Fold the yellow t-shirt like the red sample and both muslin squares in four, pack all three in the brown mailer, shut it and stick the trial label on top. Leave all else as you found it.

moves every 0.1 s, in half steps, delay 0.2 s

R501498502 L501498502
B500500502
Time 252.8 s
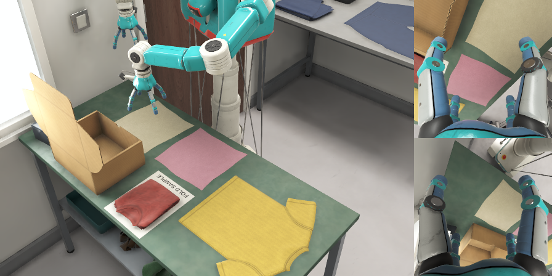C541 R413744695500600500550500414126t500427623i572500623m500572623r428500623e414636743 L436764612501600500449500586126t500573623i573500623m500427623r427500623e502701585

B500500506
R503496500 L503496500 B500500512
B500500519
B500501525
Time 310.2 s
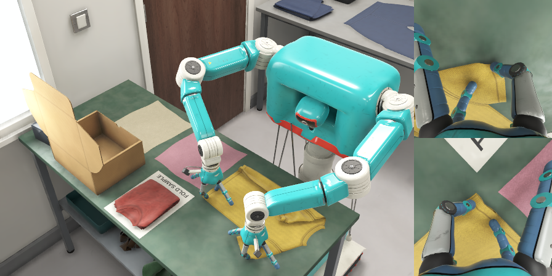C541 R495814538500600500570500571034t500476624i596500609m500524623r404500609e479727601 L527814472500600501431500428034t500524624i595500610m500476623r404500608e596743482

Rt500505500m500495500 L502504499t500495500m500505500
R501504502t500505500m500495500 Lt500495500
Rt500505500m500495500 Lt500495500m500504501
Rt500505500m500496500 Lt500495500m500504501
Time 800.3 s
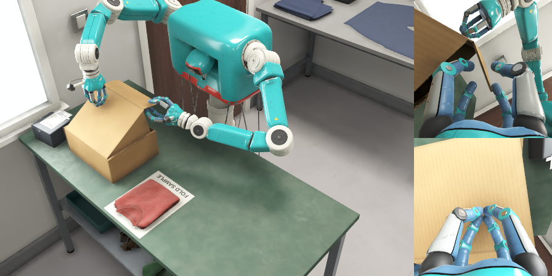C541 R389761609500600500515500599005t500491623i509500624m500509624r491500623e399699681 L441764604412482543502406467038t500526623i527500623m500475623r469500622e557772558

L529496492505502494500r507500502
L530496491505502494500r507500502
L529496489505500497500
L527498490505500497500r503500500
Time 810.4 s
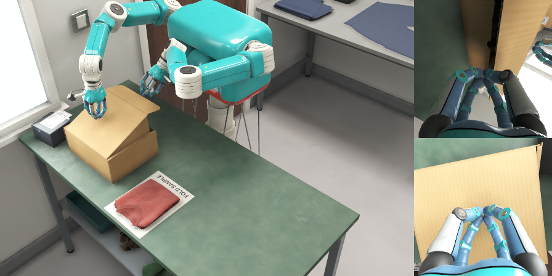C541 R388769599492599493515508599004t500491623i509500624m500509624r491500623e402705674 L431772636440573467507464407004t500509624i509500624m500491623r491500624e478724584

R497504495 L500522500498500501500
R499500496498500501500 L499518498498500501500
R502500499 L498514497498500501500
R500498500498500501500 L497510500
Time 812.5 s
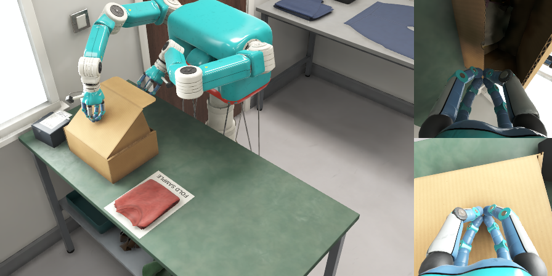C541 R386770597491599490515511598004t500491623i509500624m500509624r491500623e403706673 L428770633439571466508463408004t500509624i509500624m500491623r491500624e479723583

L495468496507500493500
L498476497507500493500
L499484498509500491500
L500492500512500489500
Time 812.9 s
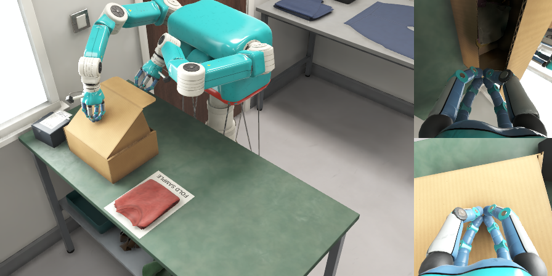C541 R386770597491599490515511598004t500491623i509500624m500509624r491500623e403706673 L427763632443576470506467406004t500509624i509500624m500491623r491500624e480719581

L500496500515500487500
L501496502515502487500
L504496502515500487500
L504496502512500486500
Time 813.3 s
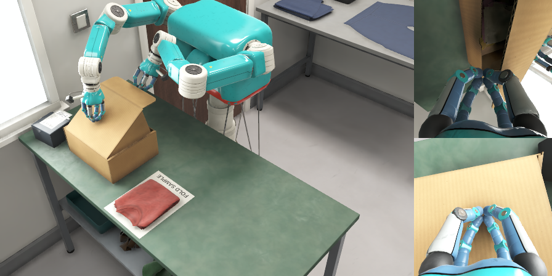C541 R386770597491599490515511598004t500491623i509500624m500509624r491500623e403706673 L427762632450583478503476403004t500509624i509500624m500491623r491500624e482720579

L502496503511500488500
L502498503510500490500
L505498504509500491500
L504496502
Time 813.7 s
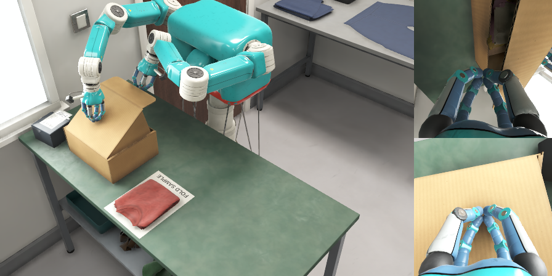C541 R386770597491599490515511598004t500491623i509500624m500509624r491500623e403706673 L427762633458590486501485401004t500509624i509500624m500491623r491500624e483721577

L502496503502500499500
hold
Rm500500499
hold
hold
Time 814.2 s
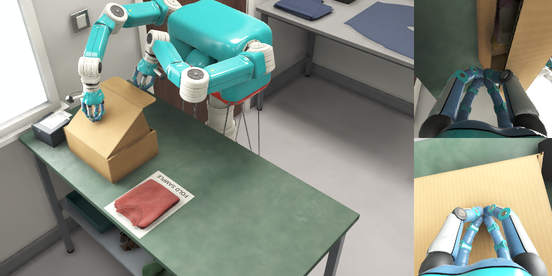C541 R386770597491599490515511598004t500491623i509500624m500509623r491500623e403706673 L428762633460591489501488401004t500509624i509500624m500491623r491500624e483722577

L503498500
L503500500
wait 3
L501498502502500499500
L501500502505500497500
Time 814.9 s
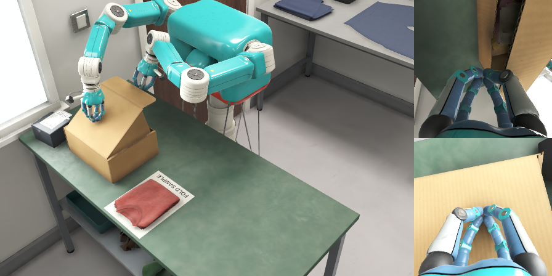C541 R386770597491599490515511598004t500491623i509500624m500509623r491500623e403706673 L428763633460591489501488401004t500509624i509500624m500491623r491500624e483723577

R501498502 L500502500504500495500
L500502500504500495500
L500504500505500494500
L500508500508500494500
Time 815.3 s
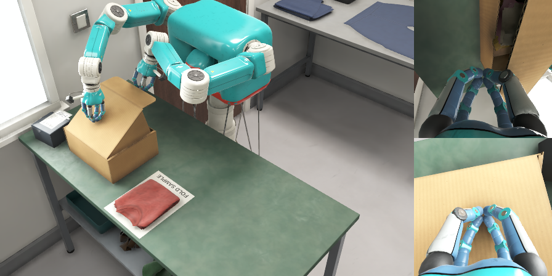C541 R386771597491599490515511598004t500491623i509500624m500509623r491500623e403706673 L428763633463592491500491400004t500509624i509500624m500491623r491500624e483723576

Rm500500501 L499510498508500494500
R502498503 L498512497505500494500
L497516495504500495500
L497518495503500498500
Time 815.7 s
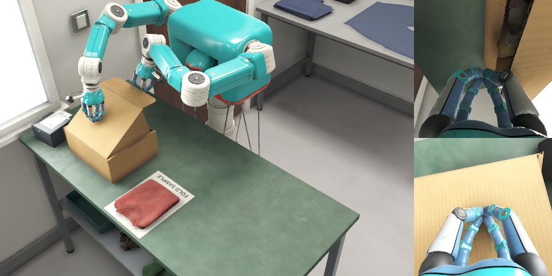C541 R386771597491599490515511598004t500491623i509500624m500508623r491500623e403706673 L427766633467594496500496400004t500508623i509500624m500491623r491500624e484726576

R503500500 L491522491502500499500
L489526488t500501499
Rm500502501 L486526488498500501500
Rm500503501 L485522486497500502500
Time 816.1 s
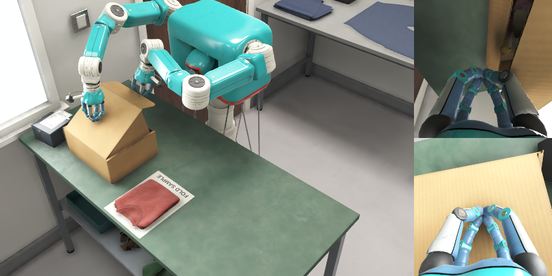C541 R386770597490599490515511598002t500491623i509500624m500507623r491500623e403706674 L426770632469595498500498400003t500508623i509500624m500491623r491500624e484729575

L487516485496502505500
L487514485496502505500
R504502502501498502500m500504502 L488512486495500503500t500502501
Rr499500501 L486508488495500503500r500500499
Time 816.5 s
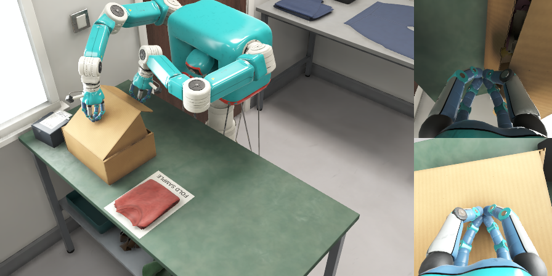C541 R386770597490599490515511598002t500491623i510500624m500507622r492500623e403706674 L424775629467594496500496400004t500508622i509500624m500491623r491500624e485731574

R504502502500500500500m500505502 L486504488496500505500
L489502488496500505500
L493498490t500501501
Rm500506503 L495496493
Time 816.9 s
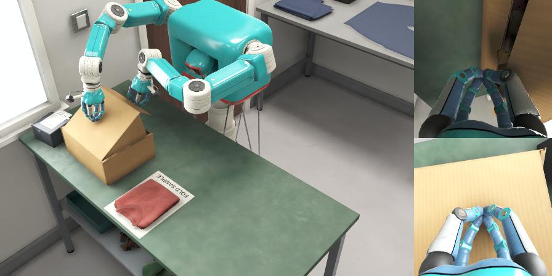C541 R386770597490599490515512598002t500491623i510500624m500507622r492500623e403706674 L422777627464593494500493400004t500509623i509500624m500491623r493500623e485733574

Rr498500501 Lr498500500
Lt500501501r498500501
L497496495
Rm500507504 L494498495m500501500r497500501
R505506504 L493502493500498500500r497500501
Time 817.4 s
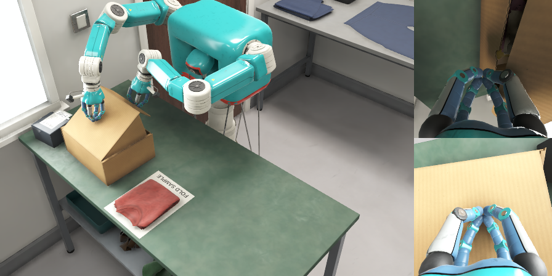C541 R386770597490599489515512598002t500491623i510500624m500507622r492500623e403706674 L421778627464593493500492400005t500509623i509500624m500491623r493500622e485733574

Rm500508504r498500502 L491504491502498499500
R506508505 L490504492
Rr497500502 L490502492502500499500r496500502
R505508504m500509503 L489500491500500497500
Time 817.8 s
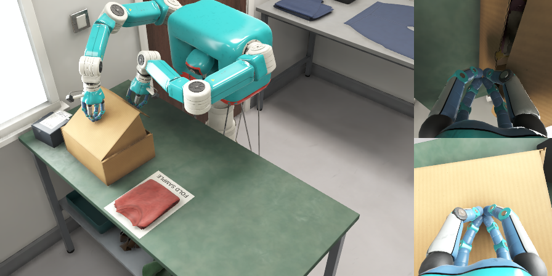C541 R386770597489599489515512598002t500491623i510500624m500507623r492500623e403706674 L420779626465593493500493400005t500509624i509500624m500491623r493500622e485733574

R504504502502500499500 L489498491t500500499r496500502
Rr498500500 L486498490500498500500
L484496492
R502502503 L485494493498500501500
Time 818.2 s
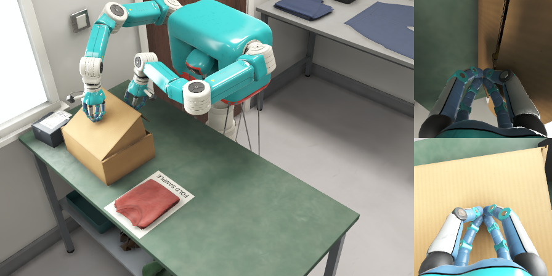C541 R387771598490599490515511598004t500491623i510500624m500509623r491500624e403706674 L418780624466594494500494400005t500509623i509500624m500491623r492500623e485734574

L485492493496500505500
L484488492495500506500t500500501
R504504502 L483484490491500509500
L483480493489500512500
